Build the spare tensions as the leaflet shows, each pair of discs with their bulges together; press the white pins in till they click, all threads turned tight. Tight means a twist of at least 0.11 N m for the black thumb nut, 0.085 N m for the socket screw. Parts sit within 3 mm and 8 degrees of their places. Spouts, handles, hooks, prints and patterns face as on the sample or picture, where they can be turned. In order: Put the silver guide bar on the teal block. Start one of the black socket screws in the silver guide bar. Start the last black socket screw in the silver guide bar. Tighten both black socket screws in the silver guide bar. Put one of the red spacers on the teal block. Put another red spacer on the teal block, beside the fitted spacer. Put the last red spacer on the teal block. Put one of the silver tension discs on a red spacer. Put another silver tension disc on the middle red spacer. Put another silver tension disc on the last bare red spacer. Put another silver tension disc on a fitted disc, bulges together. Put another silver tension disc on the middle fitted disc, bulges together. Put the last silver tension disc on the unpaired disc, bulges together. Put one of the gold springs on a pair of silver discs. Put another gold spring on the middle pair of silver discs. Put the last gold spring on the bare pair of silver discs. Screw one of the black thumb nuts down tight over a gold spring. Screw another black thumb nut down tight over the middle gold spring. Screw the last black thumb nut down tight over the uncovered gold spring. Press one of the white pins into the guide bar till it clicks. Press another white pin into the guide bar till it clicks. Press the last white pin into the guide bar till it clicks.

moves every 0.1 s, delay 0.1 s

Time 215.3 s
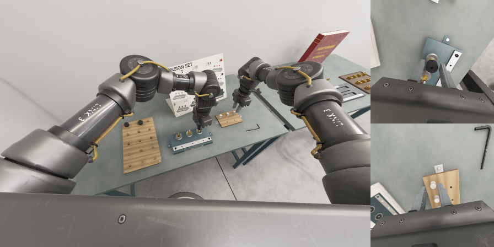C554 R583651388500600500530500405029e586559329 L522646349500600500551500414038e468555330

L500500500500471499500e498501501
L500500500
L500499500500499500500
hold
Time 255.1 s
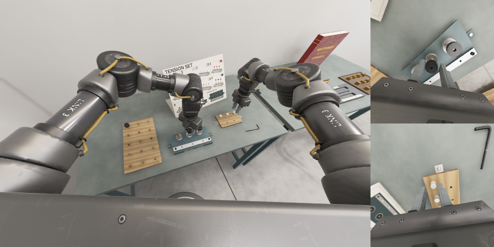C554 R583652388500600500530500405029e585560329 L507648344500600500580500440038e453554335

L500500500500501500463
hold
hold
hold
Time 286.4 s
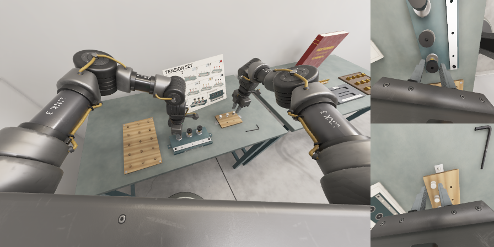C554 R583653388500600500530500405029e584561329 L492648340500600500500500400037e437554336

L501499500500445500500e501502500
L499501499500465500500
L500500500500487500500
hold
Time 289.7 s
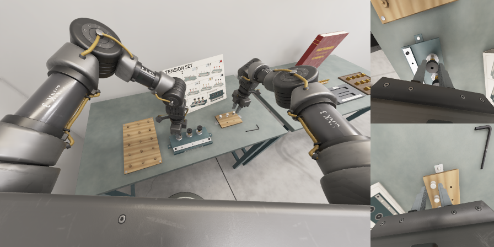C554 R583653388500600500530500405029e584561329 L492648340500600499527501596029e446537335

L501499500501559500500
L501499500501556499500
L501499500501536499500
L501499500500514500500
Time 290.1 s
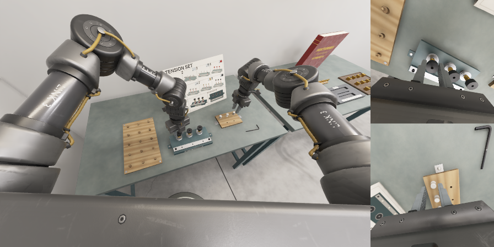C554 R583653388500600500530500405029e584561329 L492648340500600500589500545029e448535334

hold
hold
L501499500500499500510
L501499500500499500508
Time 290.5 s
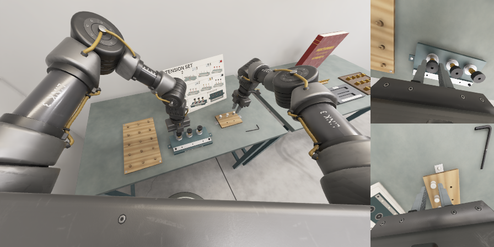C554 R583653388500600500530500405029e585561329 L492648340500600500594500533029e449534334

hold
L499500499500500500500
R500501500 L499500499500496500500
R498508498 L499500500500476500500
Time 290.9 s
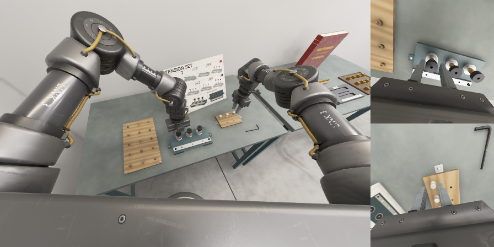C554 R583653388500600500530500405029e584561329 L492648340500600500594500534037e448534334

R497515497 L500500500500454500500
R498517498 L500500500500442499500
R500514500 L500500500500439499500
R500508500 L499500500500440500500e493512502
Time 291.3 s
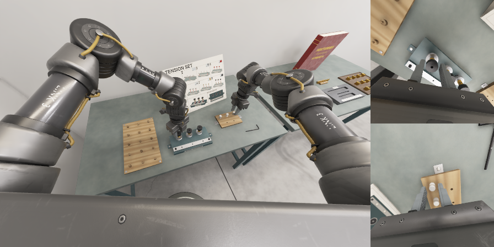C554 R582658387500600500530500405029e583565329 L492648340500600500562500578037e445538335

L499500500500440500500
L500500499500440500500
L501500499500440500500
L500500500499440499500
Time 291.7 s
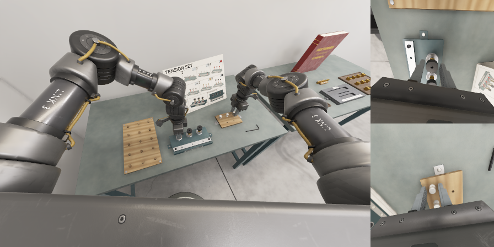C554 R583660387500600500530500405029e582567329 L492648340500600500479500598037e441544336

L500500501500440499500e493511501
L500500500500440500500
L500500499500440500500
R500500499 L500500500500440500500
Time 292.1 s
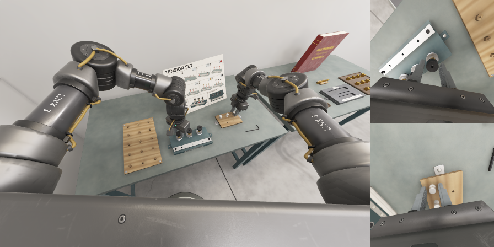C554 R583660387500600500530500405029e582567329 L493648340500600500412500547037e439549336

L500500500499440500500
L500500500499440499500e498501500
L500500500500440500500
L500499500500439500500e503498501
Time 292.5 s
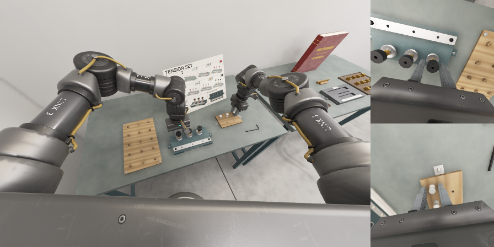C554 R583660387500600500530500405029e582567329 L492648340501600500407501463037e437554336

L501500499500440500500e502499500
L500499500500440500500
L500501499499440499500e500501501
L500500500500440499500e500497500
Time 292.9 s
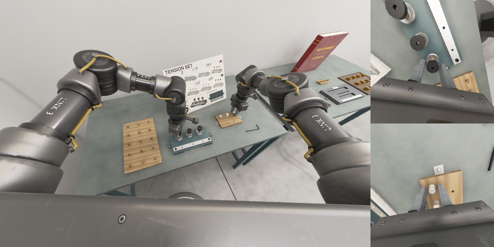C554 R582660387500600500530500405029e582567329 L492648340500600500470500405037e437554336

L500499500500440500500e501498500
L500500499499440500500e501499500
L500500500499444500500
L500499500500464500500
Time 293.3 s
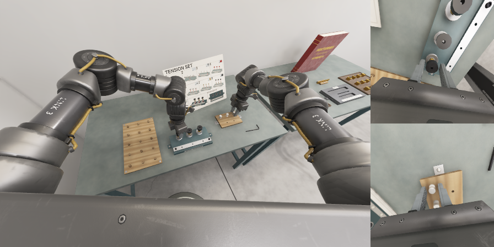C554 R583660387500600500530500405029e582567329 L492648340500600500553500415037e437553336

L499501500500487500500
L500500500
L500500500500500500500
hold
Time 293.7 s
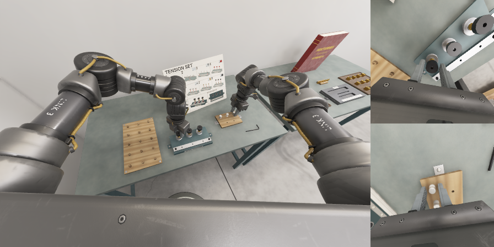C554 R583660387500600500530500405029e582567329 L493648340500600500577500437037e437555336

L500500500500500500463
hold
hold
hold
L500500499500504499500
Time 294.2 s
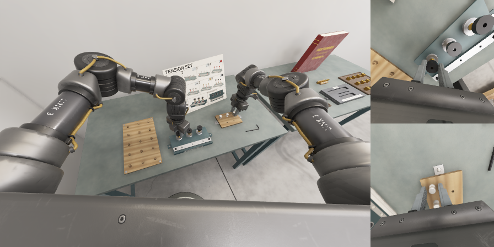C554 R583660387500600500530500405029e582567329 L492648340500600500578500437029e437555336

L500500499500522500500
L500500499500543500500
L500500499500554500500e504487501
L500500500500555500500
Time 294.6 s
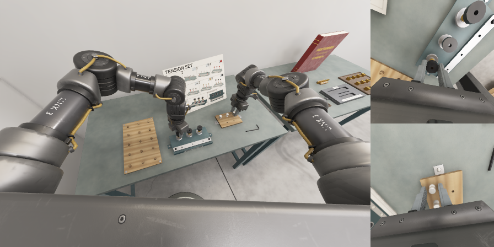C554 R583660387500600500530500405029e582567329 L493648340500600500554500416028e437554336

L500500500500555500500
L500500500501556500500
L500500500501556500500e508484499
L500500501501555501500
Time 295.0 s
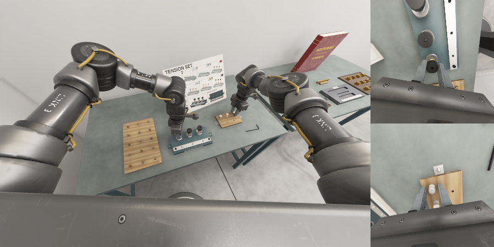C554 R583660387500600500530500405029e582567329 L493648340501600500477500403028e439549336

L500500501501555501500
L500500501501555500500
L500500501501556500500
L500500502501556500500e508486498
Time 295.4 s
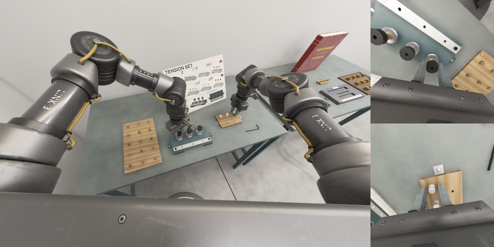C554 R582660387500600500530500405029e582567329 L492648340500600499414500449028e442543336

L501500502501555500500
L501500502501556500500
L501500501500556500500e504496499
L502500501500556500500
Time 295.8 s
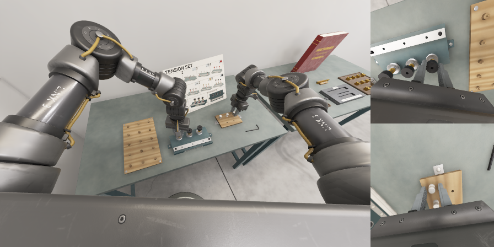C554 R583660387500600500530500405029e582567329 L492648340500600500404500527028e446538335

L502500501500555500500e500500500
L502500501500556500500
L502500501500555500500e498503501
L502500501500556500500
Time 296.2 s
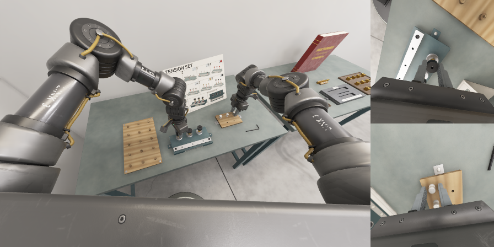C554 R583659387500600500530500405029e583567329 L492648340500600500453500588027e447537335

L502500500501556500500e500501500
L502500500501556500500
L502500500501556500500e497504501
L502500500501556500500
